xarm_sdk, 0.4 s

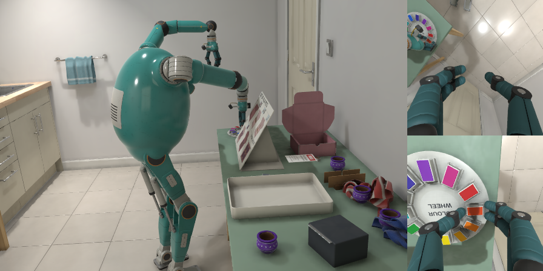R 528 46 27, 0 1 -100, 45 89 0, 34, tips 0 -26 145, 12 25 146, -12 25 146. L 500 328 359, -1 0 -100, -24 97 0, 34, tips 0 26 145, 12 -25 147, -12 -25 147. Base. Camera -625 -1777 660, 42 86 -30, 89 -46 -7
right.set_servo_cartesian([527.8, 46.0, 27.2, 179.7, -0.4, 153.1])
right.set_gripper_position(226)
right.move_thumb(0.0, -26.0, 145.3)
right.move_index(11.5, 24.7, 146.3)
right.move_middle(-11.5, 24.7, 146.3)
left.set_servo_cartesian([500.3, 328.1, 359.1, 179.9, -0.3, -166.2])
left.set_gripper_position(232)
left.move_thumb(0.0, 26.4, 145.4)
left.move_index(11.5, -24.9, 146.9)
left.move_middle(-11.5, -25.5, 146.7)
base.move(0.0, 0.0, 0.0)

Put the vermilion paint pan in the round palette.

right.set_servo_cartesian([529.4, 44.1, 47.2, 179.7, -0.4, 153.1])
right.set_gripper_position(228)
right.move_thumb(0.0, -25.4, 145.2)
right.move_index(11.5, 24.4, 146.2)
right.move_middle(-11.5, 24.4, 146.2)
left.set_gripper_position(234)
left.move_index(11.5, -25.6, 147.0)
left.move_middle(-11.5, -25.0, 146.6)
base.move(-0.1, -0.2, 0.0)
